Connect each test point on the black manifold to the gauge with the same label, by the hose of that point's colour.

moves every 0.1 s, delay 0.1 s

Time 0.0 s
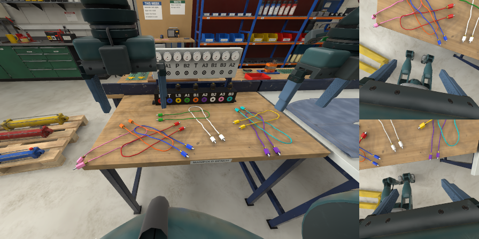C540 R575547312501600499599499514110e621511257 L473542305500600499599500515110e405500276

hold
B502498499
B506494498
B513488496
B520481494
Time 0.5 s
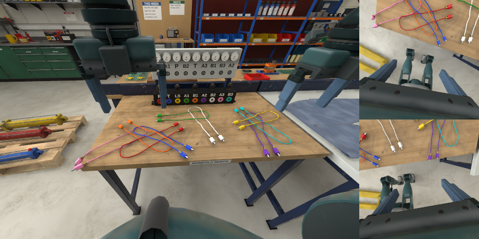C539 R575547312501600499599499514110e621511256 L473542305500600499599500515110e405500276

B526475492
B530470491
B534467490
B536464489
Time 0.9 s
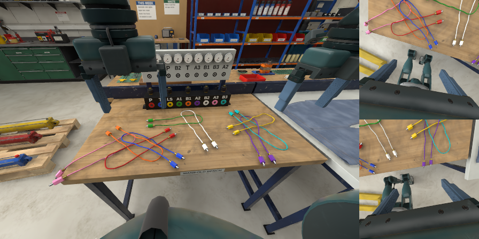C540 R575547312501600499599499514110e620511255 L473542305500600499599500515110e404500274

B538463488
B538463488
B537464489
B534466490
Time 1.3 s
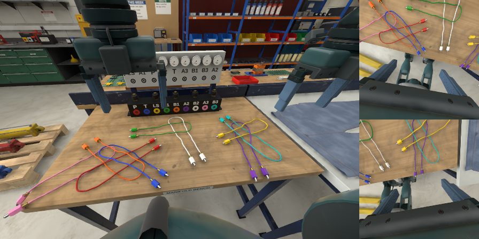C540 R575547312501600499599499514110e619511255 L473542305500600499599500515110e403500274

B531470490
B527474491
B521480493
B515486496
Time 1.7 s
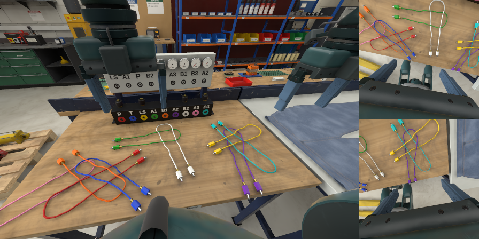C540 R575547312501600499599499514110e620511255 L473542305500600499599500515110e404500275

B508492498
hold
hold
hold
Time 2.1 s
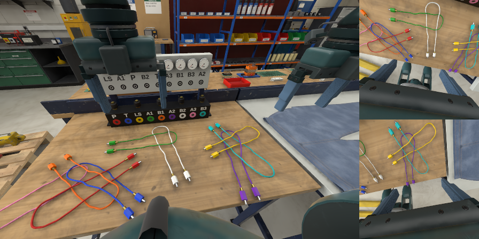C540 R575547312501600499599499514110e621511257 L473542305500600499599500515110e405500277

hold
hold
hold
hold
L496506506502496500460
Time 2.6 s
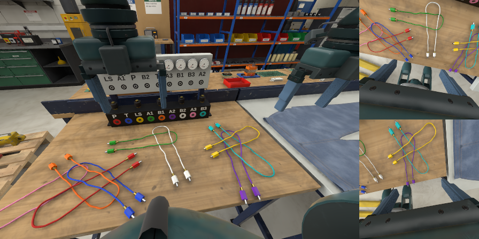C540 R575547312501600499599499514110e621511257 L473542305500600499599500515110e405500276

L492513512504490501460
L484523522507483502460
L477531530509477503460
L471537535510472504460
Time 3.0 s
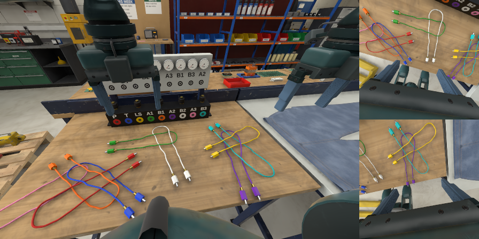C540 R575547312501600499599499514110e621511257 L470547310498600505596500528091e403501276

L468538535511470505460
L466538533511469507460e498505502
L464537530510470508468e502504505
L462537528508469509500e505506508
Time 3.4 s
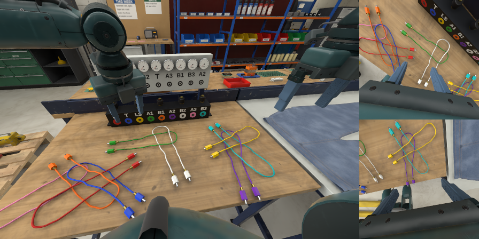C540 R575547312501600499599499514110e621511257 L457563324486598516576500565055e400505277

L461537526507469510500
L461536522506469511500
L461535519505470512500
L462535515504470512500
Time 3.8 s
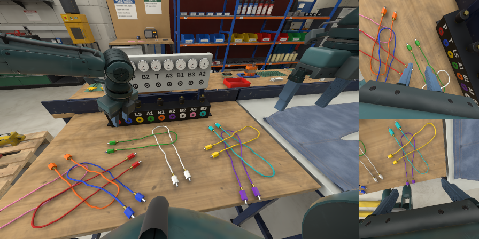C540 R575547312501600499599499514110e621511257 L441578335465592515541501591032e403508281

L463535512503470512500
L467535509501471512500e518522520
L472534507500474511500e517526519
L480532505500481508500e510531516
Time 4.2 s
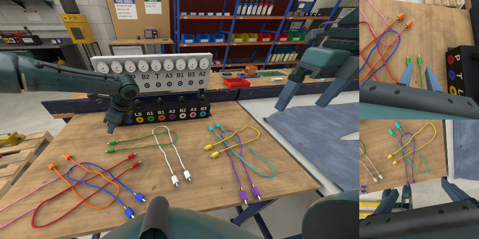C540 R575547312501600499599499514110e621511257 L425593340446584498498501600032e409517289

L487529502500488505500e503530511
L494522501
L499513500500498501500
L501505500
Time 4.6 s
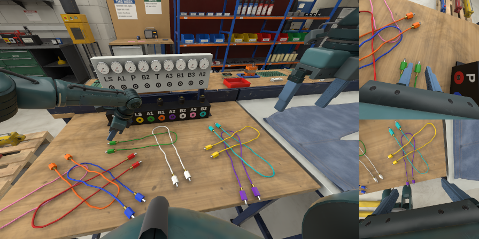C540 R575547312501600499599499514110e621511257 L419606341440579486478500598032e412529295

hold
hold
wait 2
L499503501
L497507501
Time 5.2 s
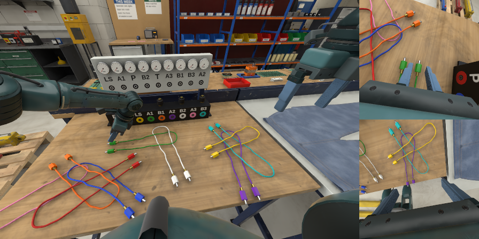C540 R575547312501600499599499514110e621511257 L419606341440579486478500597032e412529295

L496512500
L496515500e496512500
L497518500e493518499
L498517501
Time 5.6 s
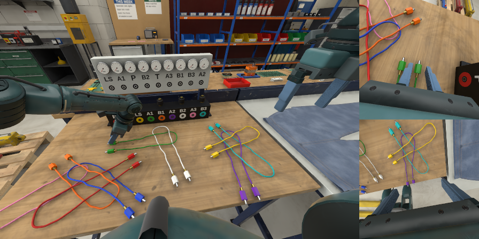C540 R575547312501600499599499514110e621511257 L418611341440579486478500597032e411534295

L499513501
L500508500
L500504500
hold
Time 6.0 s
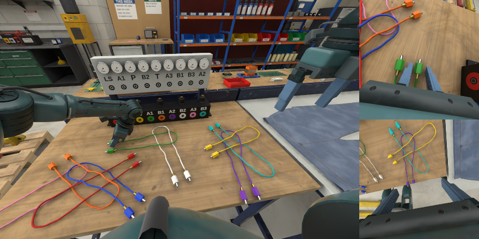C540 R575547312501600499599499514110e621511257 L417616341440579486477500597032e411537296

L500500500
L500500500500500499468
hold
hold
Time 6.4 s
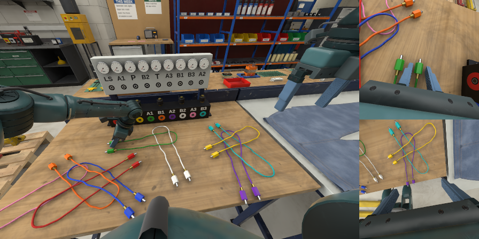C540 R575547312501600499599499514110e621511257 L417616341440579486478500597027e411538296

hold
hold
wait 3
L500494500
L500487500
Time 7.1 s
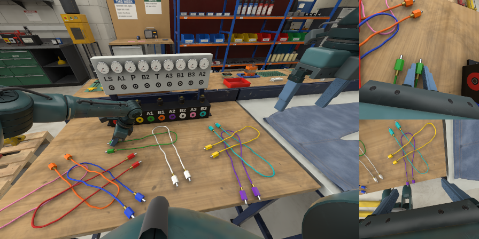C540 R575547312501600499599499514110e621511257 L417616341440579486478500597018e411538295

L500477500501501500500
L502471501500503500500
L506471504500509500500
L510477507500515500500e501480496
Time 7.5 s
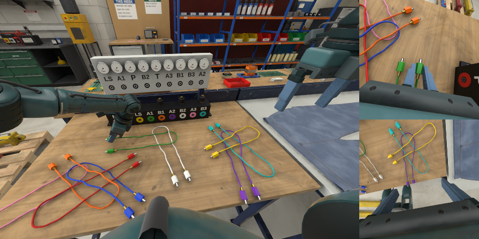C540 R575547312501600499599499514110e621511257 L418608342440579488479500598018e409533294

L516484511500523500500
L522490513500529500500
L526496514500532500500
L528498514500533500500
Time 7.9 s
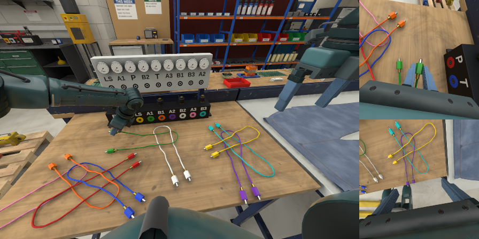C540 R575547312501600499599499514110e621511257 L424601346439579506510500600018e410526293

L529499513500533500500e501492498
L531499512500533499500e501491498
L532499511500533499500
L533499511500533500500
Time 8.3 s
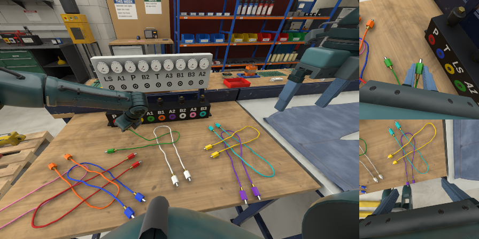C540 R575547312501600499599499514110e621511257 L436600351449580533554500584018e410523292

L534499510500533500500
L536499509500533500500e498497498
L535500508500532499500e498498498
L532503508500529499500e500501500
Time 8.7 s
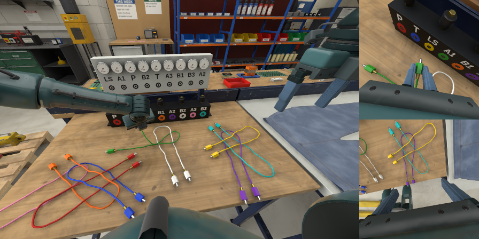C540 R575547312501600499599499514110e621511257 L450600356470580552587500549018e409522292

L524509513500523499500
L515514518500516500500
L506519522500508500500
L501520523
